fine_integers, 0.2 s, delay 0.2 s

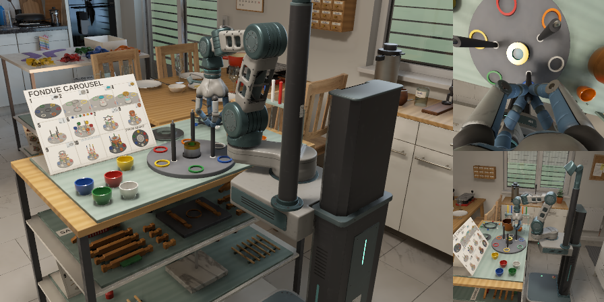R 396 62 166, 0 0 -100, -47 -88 0, 9, tips 0 -13 157, 13 0 157, 0 16 157, -15 0 157. Base. Camera -762 990 673, 70 -60 -39, -65 -76 1
39600,6219,16557,-30459,7542,55,933,0,-1278,15694,1316,0,15707,0,1555,15679,-1515,0,15653,0,0,0

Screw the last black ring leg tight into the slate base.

39651,6135,16554,-28160,13807,48,1039,0,-1496,15702,1540,0,15714,0,1784,15690,-1739,0,15660,2,0,-2
